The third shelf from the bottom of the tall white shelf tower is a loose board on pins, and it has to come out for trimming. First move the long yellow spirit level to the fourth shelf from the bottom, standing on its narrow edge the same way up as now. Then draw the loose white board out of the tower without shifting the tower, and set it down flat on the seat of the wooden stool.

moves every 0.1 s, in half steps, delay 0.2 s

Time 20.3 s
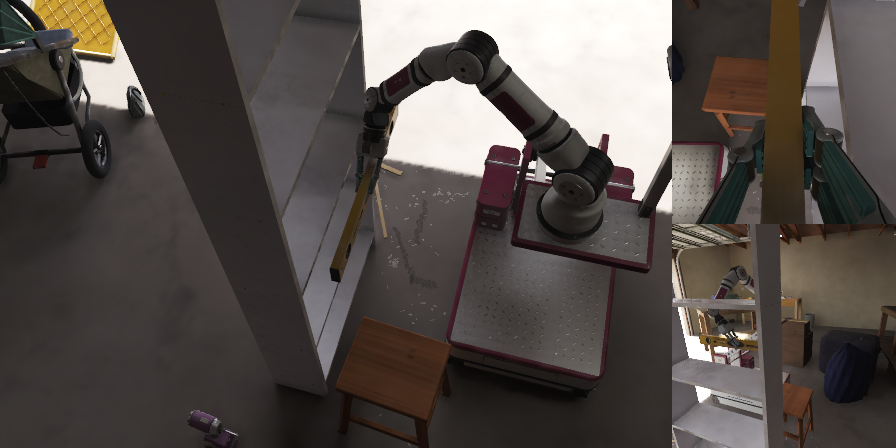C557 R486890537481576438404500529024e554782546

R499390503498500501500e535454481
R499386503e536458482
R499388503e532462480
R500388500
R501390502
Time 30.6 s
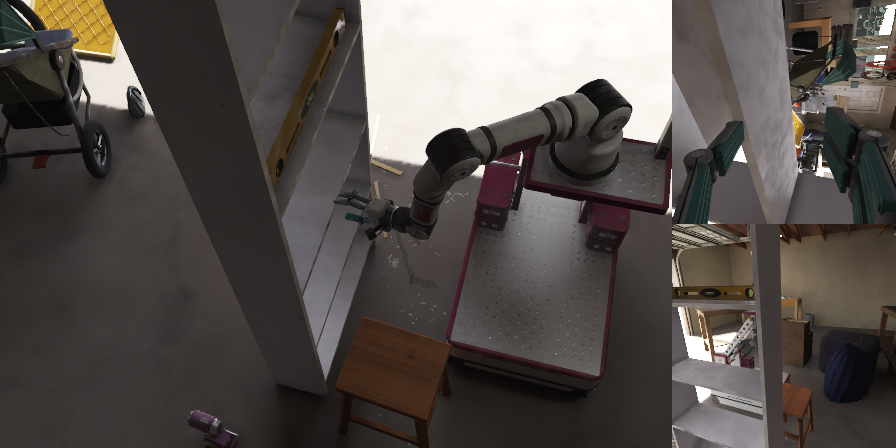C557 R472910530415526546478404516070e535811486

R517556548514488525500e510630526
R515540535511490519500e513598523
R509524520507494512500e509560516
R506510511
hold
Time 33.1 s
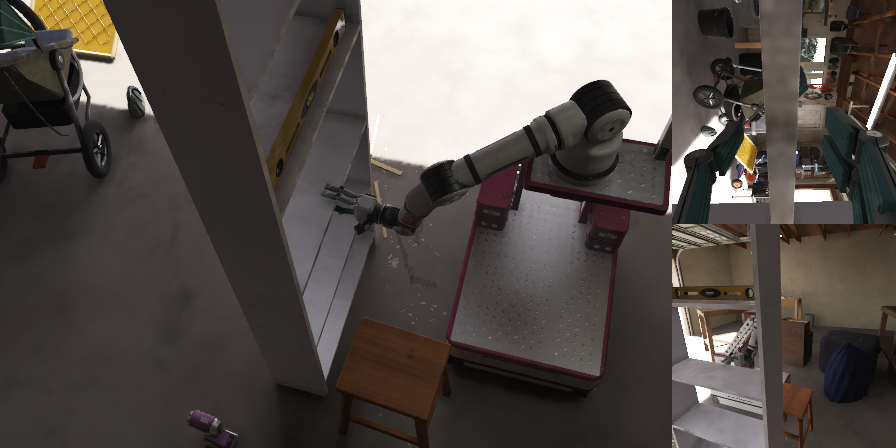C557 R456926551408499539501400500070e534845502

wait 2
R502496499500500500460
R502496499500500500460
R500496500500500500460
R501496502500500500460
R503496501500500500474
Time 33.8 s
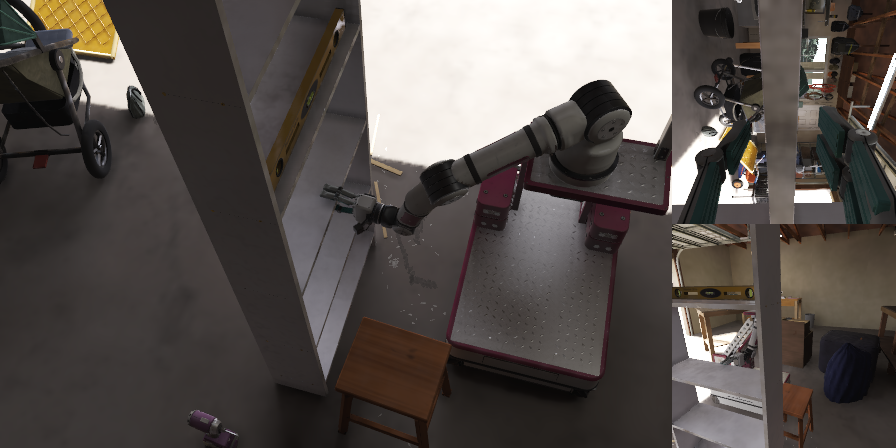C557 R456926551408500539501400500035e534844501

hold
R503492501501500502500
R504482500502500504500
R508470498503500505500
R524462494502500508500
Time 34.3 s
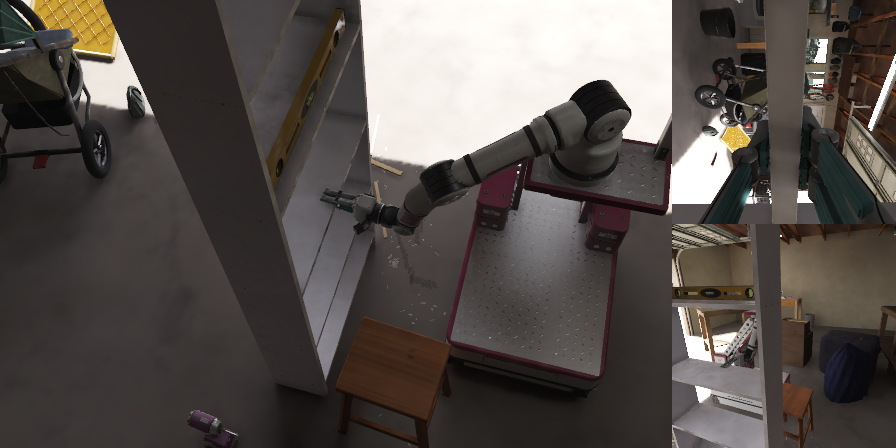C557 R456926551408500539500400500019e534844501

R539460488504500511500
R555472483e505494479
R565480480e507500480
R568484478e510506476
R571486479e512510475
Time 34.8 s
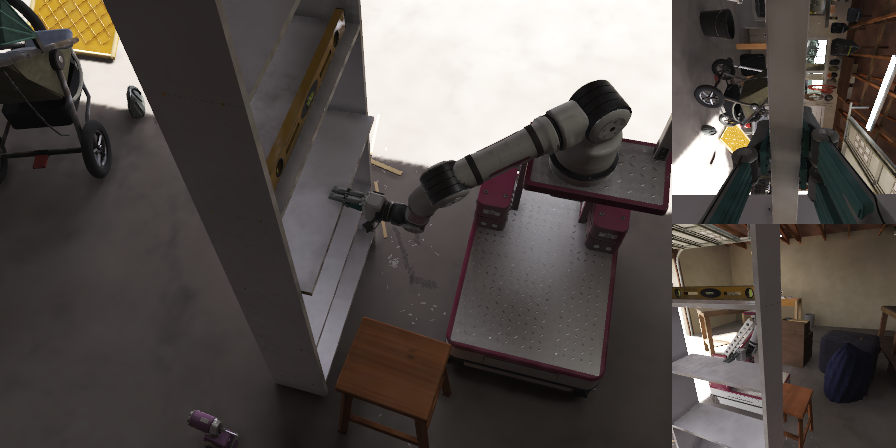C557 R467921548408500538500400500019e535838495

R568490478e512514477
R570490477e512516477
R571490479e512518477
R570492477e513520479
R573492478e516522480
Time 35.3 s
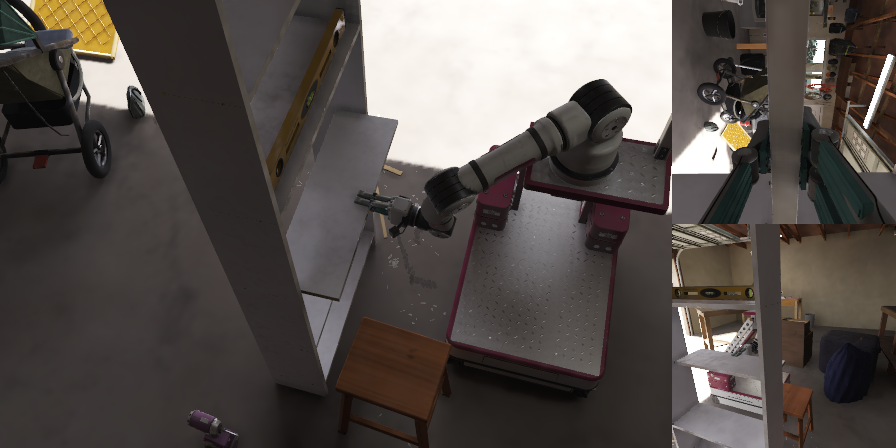C557 R486920542408500538500400500019e537837487

R573492478e517524481
R566492479e522526474
R562492480e533532457
R549492485e532530459
R534492491502500508500e528526468
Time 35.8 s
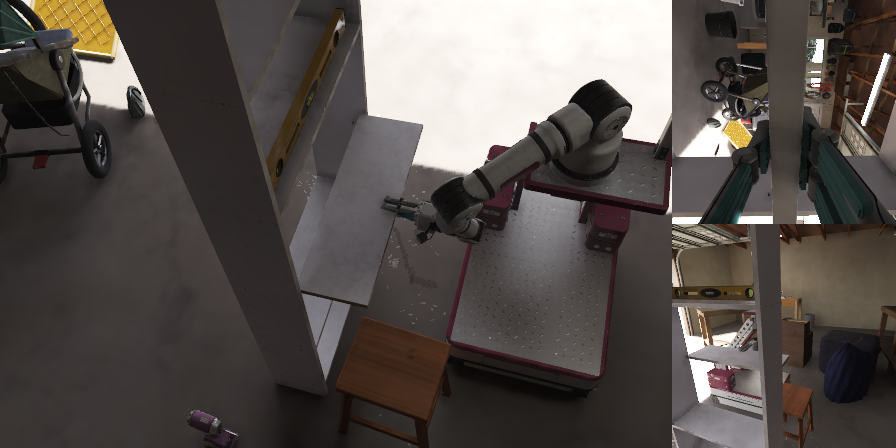C557 R505920536408500538500400500019e542841479

R517490498e520522482
Re511516494
hold
R502492499503500510500
R502492499
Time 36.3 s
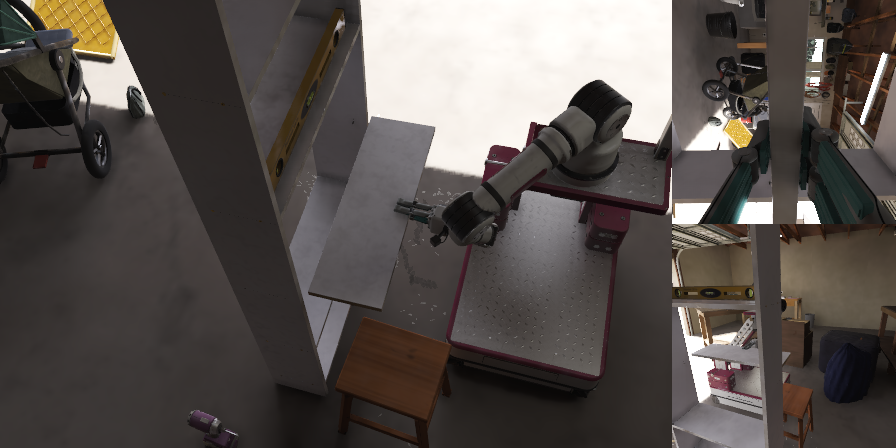C557 R511919534408499538501400500019e546842475

R500494500503500510500
R501492502503500510500
hold
R501492497
R504494486
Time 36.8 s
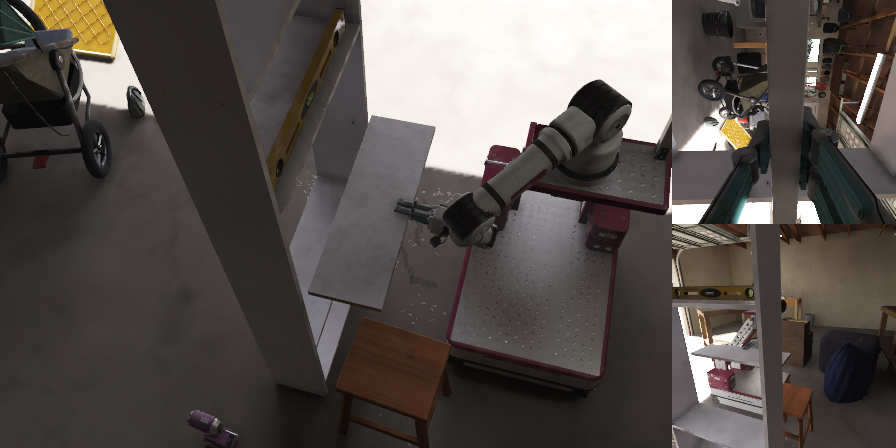C557 R511920534408497539503400498019e546844475

R507498471
R513500449500500509500
R517504431500498509500e539502446
R522506415e547500440
R525510401
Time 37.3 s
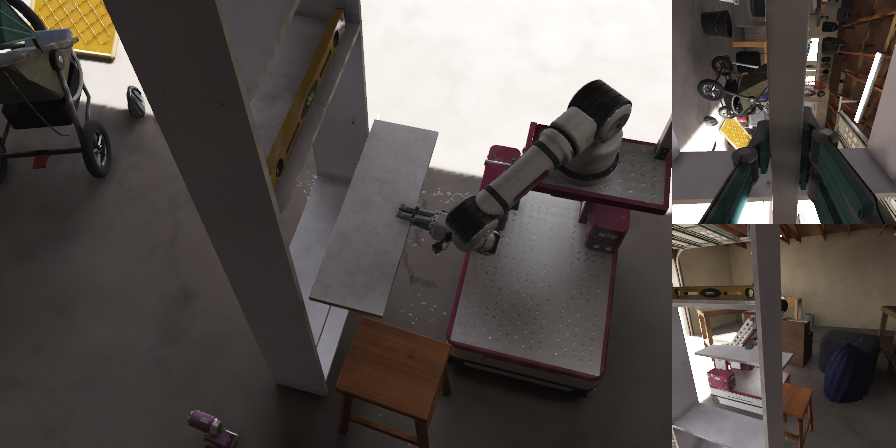C557 R513921526408496540504400498019e551843468

R529510399
R532510396e560500439
R533506399499498507500e561498441
R534508397e555500454
R534504401e550502463
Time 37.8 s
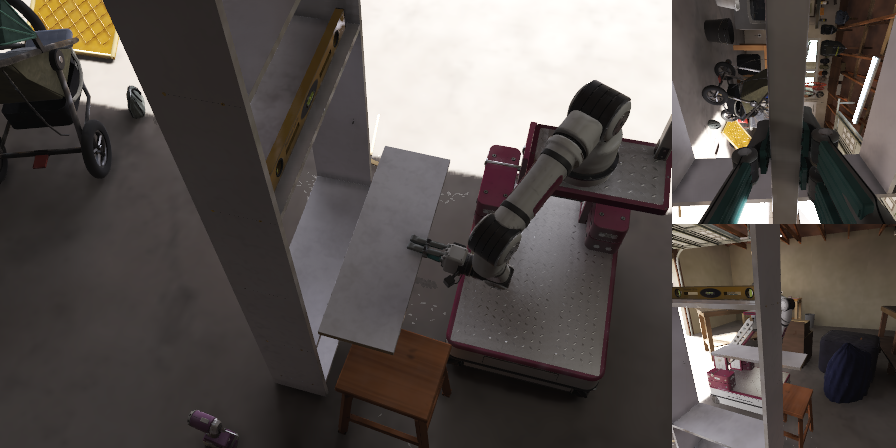C557 R520925500408496540503400498019e565842453

R535502398e568500453
R536502400e572500456
R537500397e560504469
R538500399e555506476
R536500400e570508470
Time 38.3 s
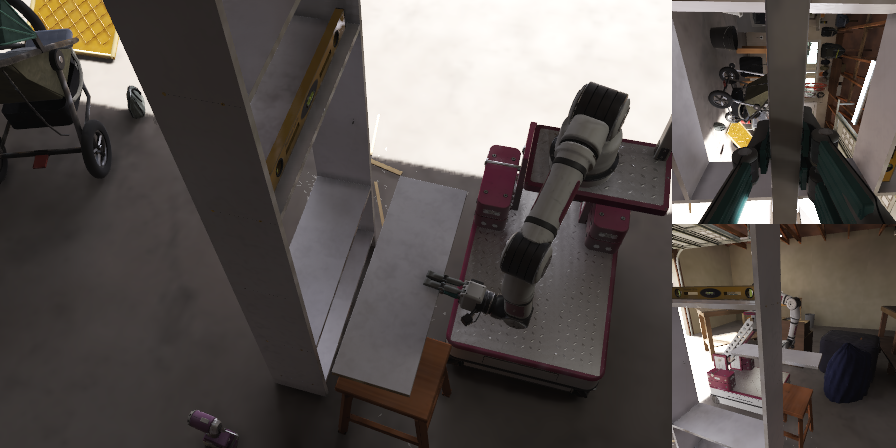C557 R530928472409496541503400498019e579843443

R537500402499496507500e572510474
R535496403e560514485
R531496415e547518494
R523496430e539520497
R518496449e539516497
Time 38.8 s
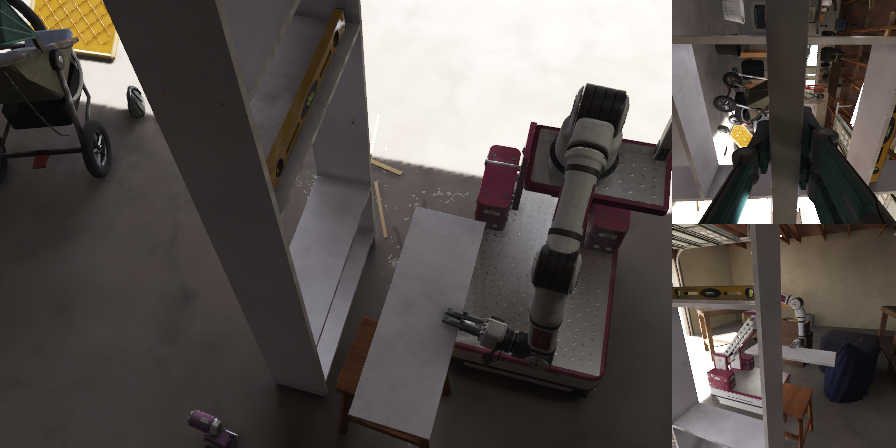C557 R540929445409497541503400498019e594846438

R512494468e539512497
R503492485e528508501
Re513506502
R498492501
hold
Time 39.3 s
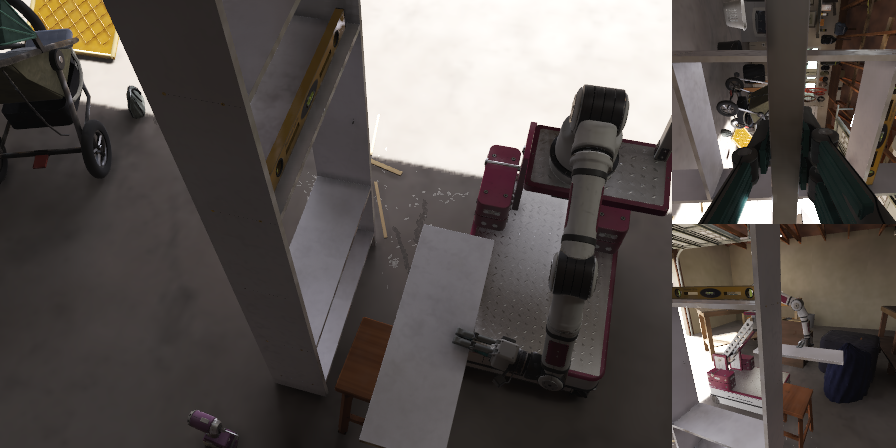C557 R544930435408497539503400499019e601848436

R501492502502502508500
hold
hold
hold
hold
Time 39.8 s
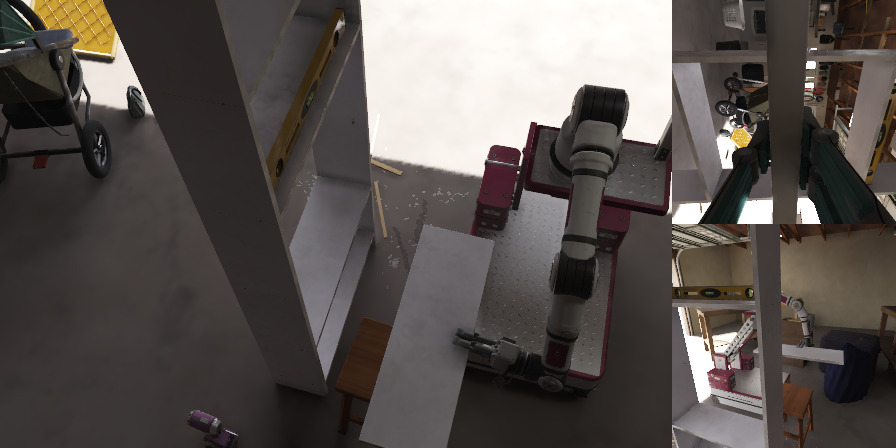C557 R544930435408496540504400499019e601848436

R499490503
hold
hold
hold
R498494501
R499500498e513502486
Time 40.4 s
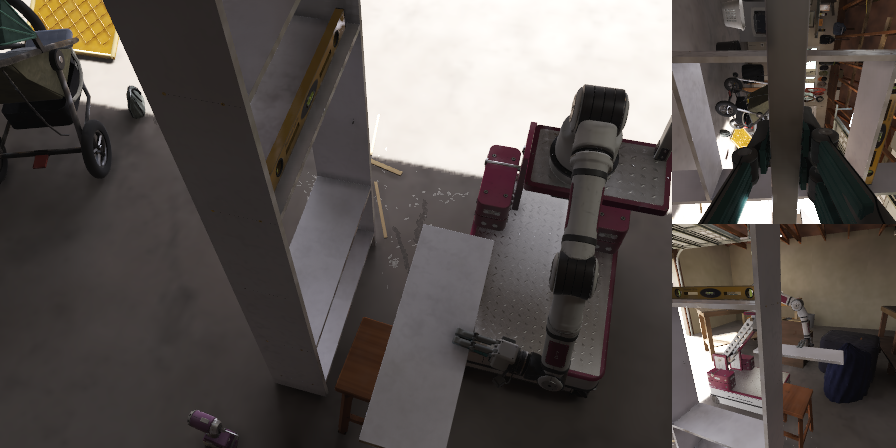C557 R544930435408496540504400499019e601848436

R498510496e520510475
R499520494e518516463
R499526498e516526459
R498538496e515534453
R500544500e513544454
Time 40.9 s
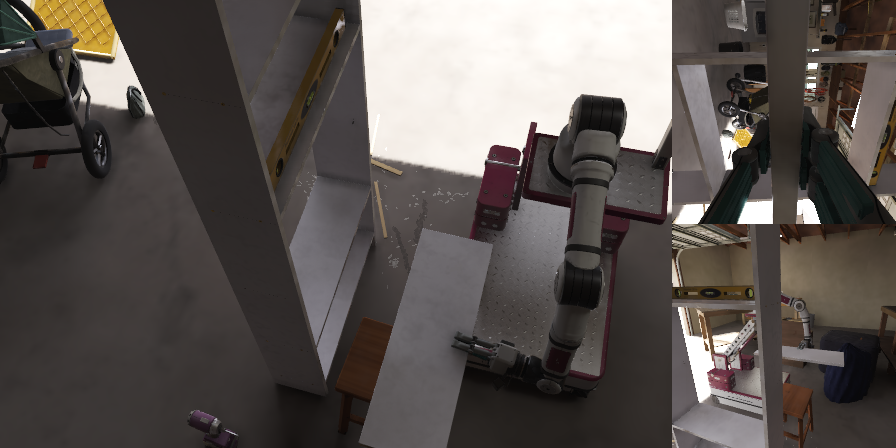C557 R543936434408497540503400499019e604852428

R500550500e514552458
R499550503e514554460
R499542503e511546462
R500538504e509544463
R501538502e508544466
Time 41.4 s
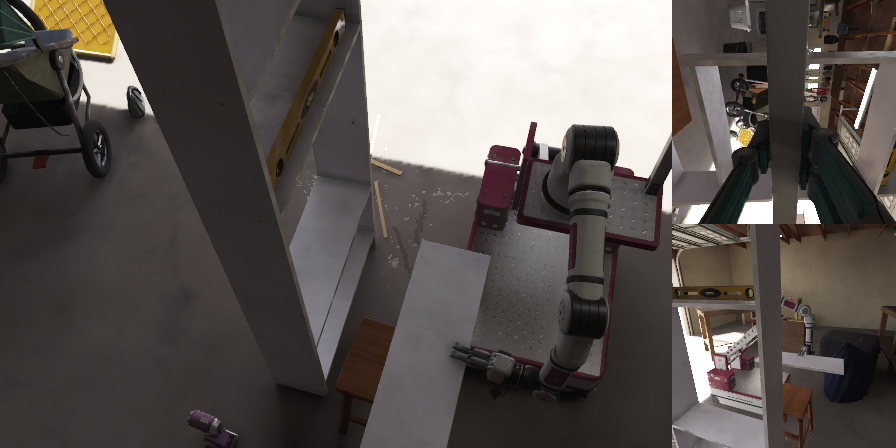C557 R543950433408497540503400499019e606864416

R502540504e507546467
R501538502e508544468
R500536504e510544469
R500536504e510546472
R500542504e509550475
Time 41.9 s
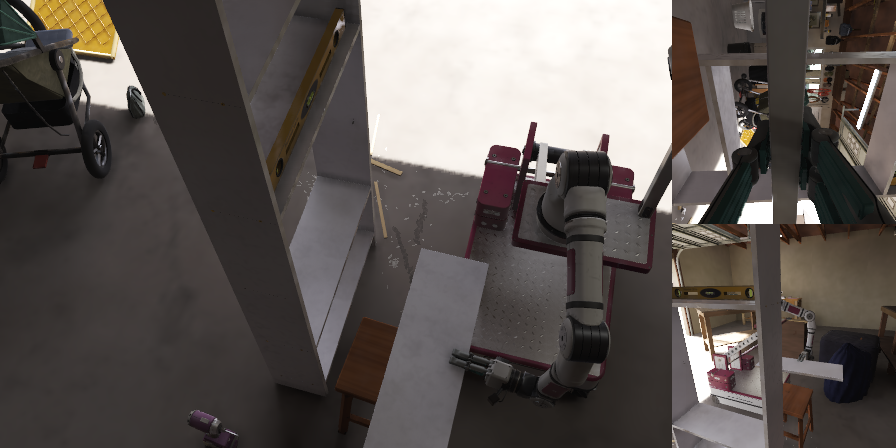C557 R543962433408497540503400499019e607877407

R499540503e510550476
R499538503e510548476
R500536504e510548476
R502540504e511550478
R502538504e510550481
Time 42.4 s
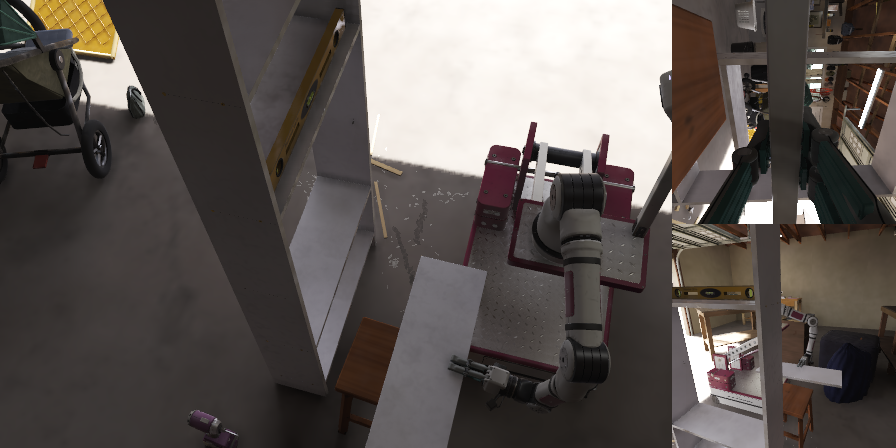C557 R543975434408496540503400499019e609890400

R499538503e512550480
R500536504e511548483
R500536504e512548484
R500534504e514546483
R499528503e515540482
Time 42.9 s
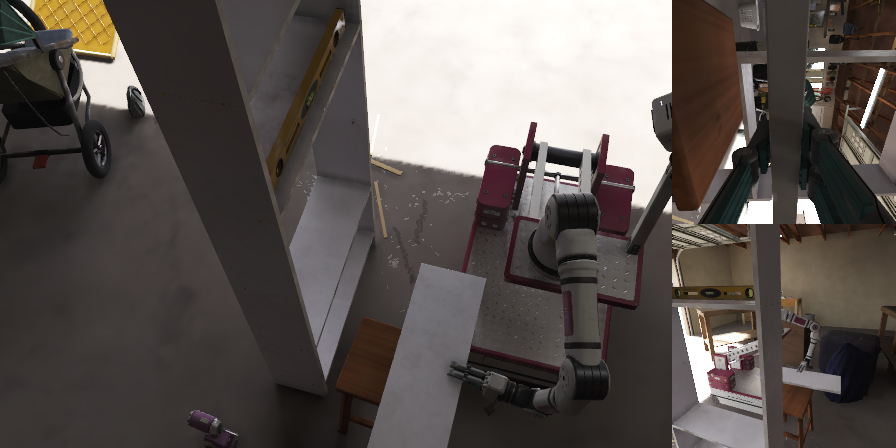C557 R543987435409496540503400499019e611903394

R500518504e515532485
R501508502e513522495
R502500504e513514502
Re509508504
hold
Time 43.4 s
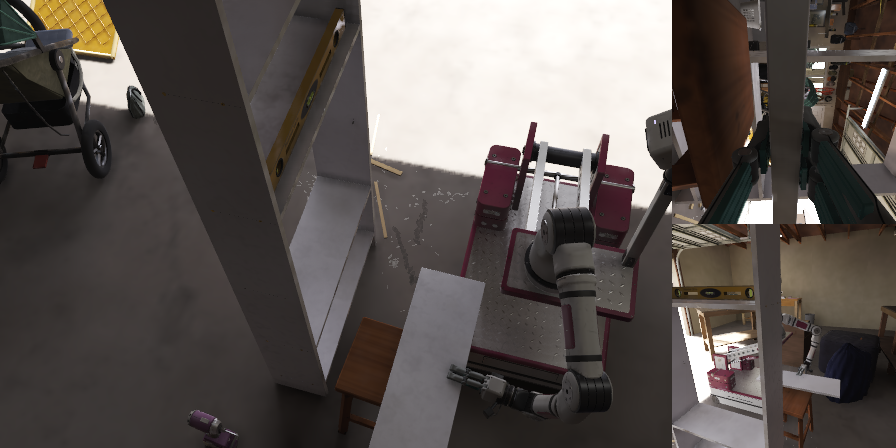C557 R544993435409496540504400498019e614911391

R498494501
hold
R498494501
R497504504501500506500
R495516507
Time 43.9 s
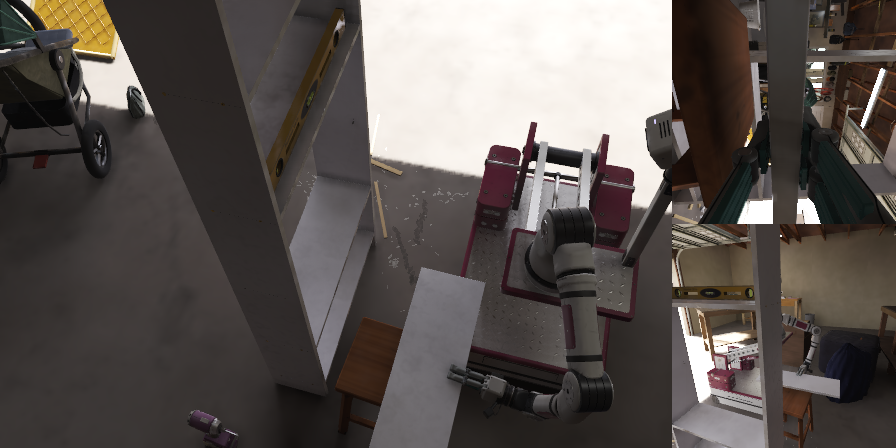C557 R544994435408496540504400498019e614911392

R492534511
R489544513501498506500
R491542512500498504500
R495532507501498502500
R497522504
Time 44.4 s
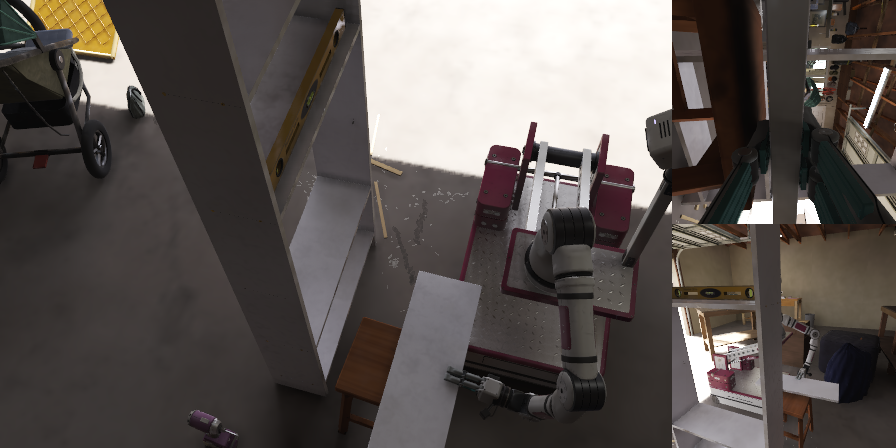C557 R542999438408497540503400499019e612921396

R499512503500500504500
R498502501
hold
R501494502
hold
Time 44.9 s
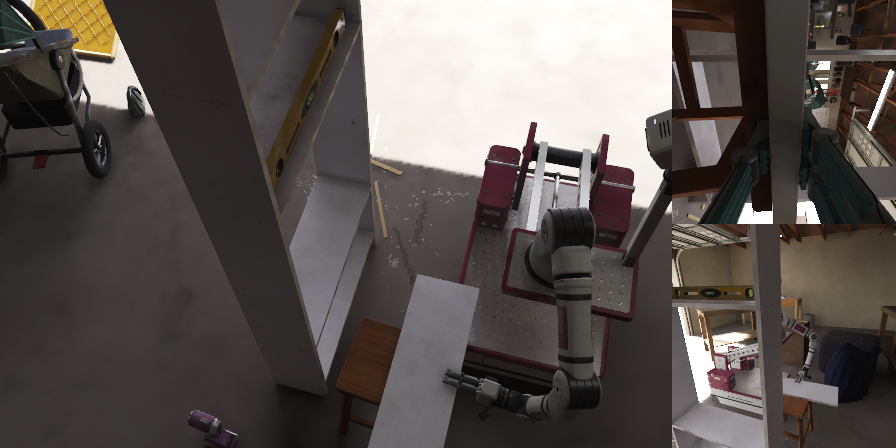C557 R541999438408498540502400499019e611925398

R500498500496500497540
R500496500496500497540
R500496500498500501540
R501500502499500503540
R501500502498500501540
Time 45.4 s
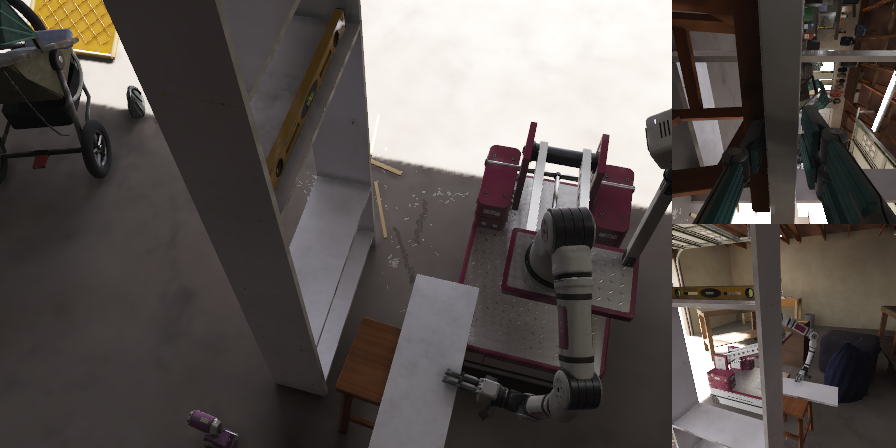C557 R541999438408500539500400499054e611924397

R501498502500500500540
R501498502500500500539
hold
hold
R500496500
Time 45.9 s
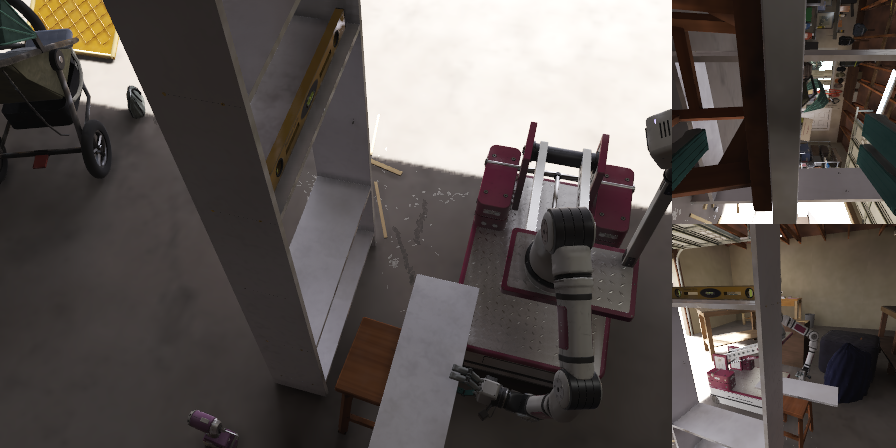C557 R541999438408499539501400500120e611924397

R502496499
R515496494
R533496489
R553492480498500496500
R568484474497502495500
R566460475495502487500
R555436479491500480500
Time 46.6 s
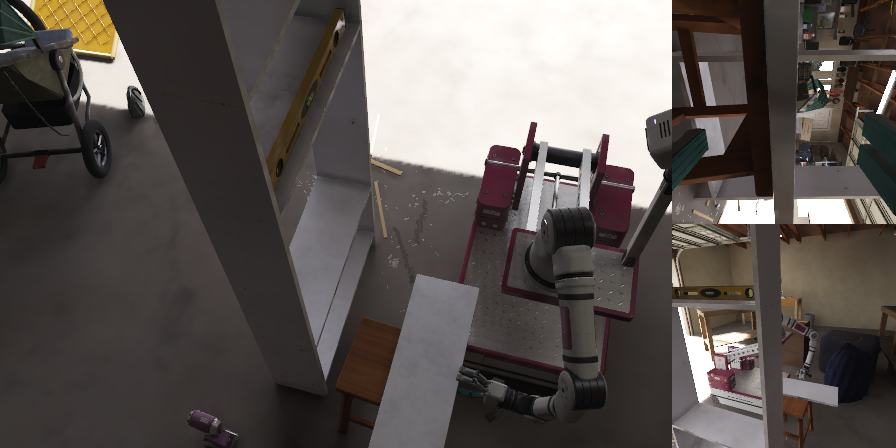C557 R550999435408501539499400501120e617920395

R543422483489500476500
R534422488490502478500
R526434493492502482500
R518454495495502487500
R508476498
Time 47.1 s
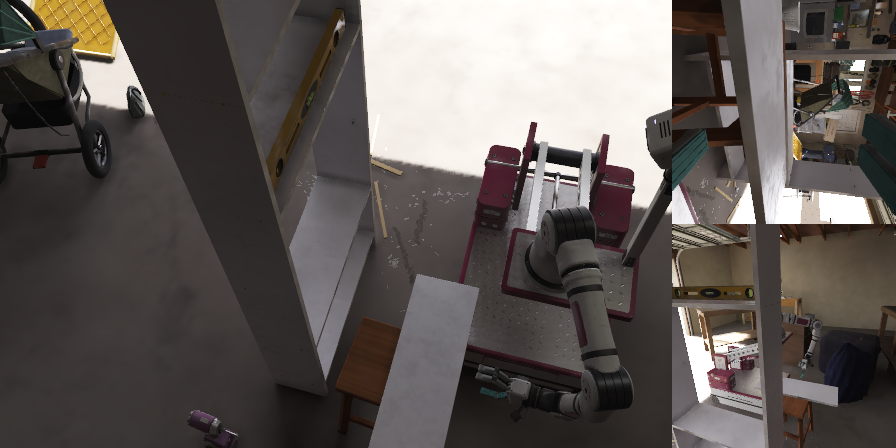C557 R563991429410522538480402509120e621890387

R503490501
R499496503500500500500
hold
hold
hold
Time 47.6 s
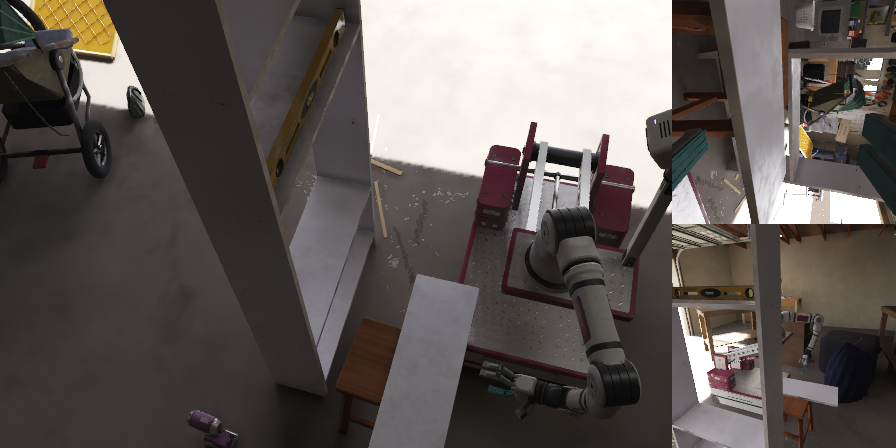C557 R565987429412527538476404510120e621885386

hold
R500498500
hold
hold
hold
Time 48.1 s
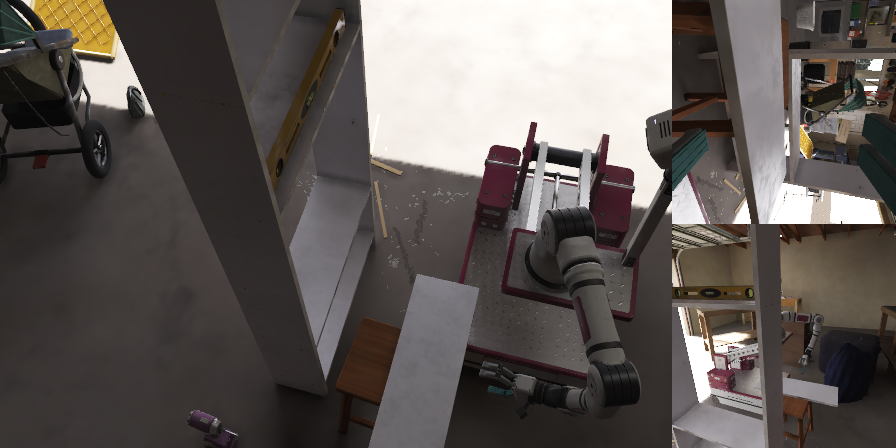C557 R565987429412526538476404510120e621885386

hold
hold
hold
hold
hold
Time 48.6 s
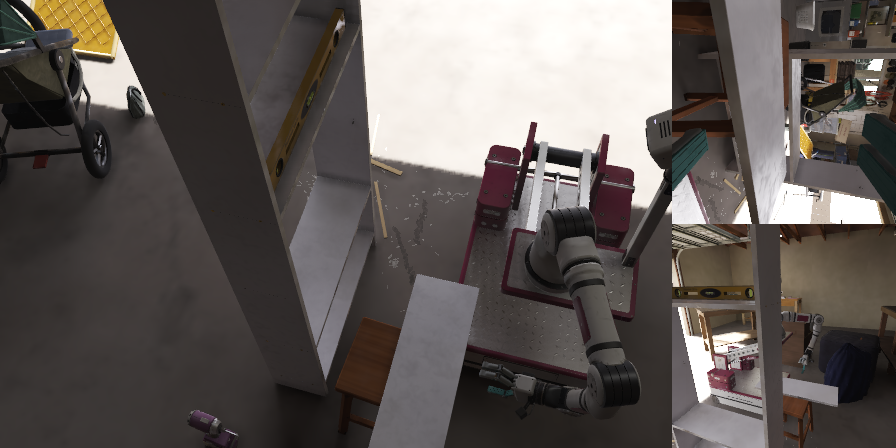C557 R565987429412526538476404510120e621885386

done
